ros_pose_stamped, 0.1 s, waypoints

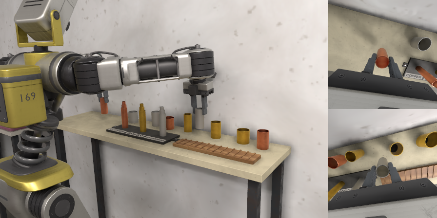R 524 -277 112, 11 0 -99, -2 -100 0, 34. L 504 270 112, 11 0 -99, -2 -100 0, 34. Base. Camera -481 -879 393, 77 60 -22, 61 -79 -4
right_pose: {position: {x: 0.5239, y: -0.2765, z: 0.1124}, orientation: {x: 0.999, y: -0.010, z: 0.053, w: 0.000}}
right_gripper: {position: 0.0337}
left_pose: {position: {x: 0.5037, y: 0.2702, z: 0.1116}, orientation: {x: 0.998, y: -0.011, z: 0.055, w: 0.002}}
left_gripper: {position: 0.0340}
base: {forward: 0.0000, left: 0.0000, turn_left: 0.000}

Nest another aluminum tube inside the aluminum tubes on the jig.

right_pose: {position: {x: 0.5233, y: -0.2763, z: 0.1243}, orientation: {x: 0.999, y: -0.009, z: 0.052, w: 0.001}}
right_gripper: {position: 0.0240}
left_pose: {position: {x: 0.5035, y: 0.2703, z: 0.1238}, orientation: {x: 0.998, y: -0.010, z: 0.055, w: 0.002}}
left_gripper: {position: 0.0239}
base: {forward: 0.0000, left: 0.0001, turn_left: 0.000}
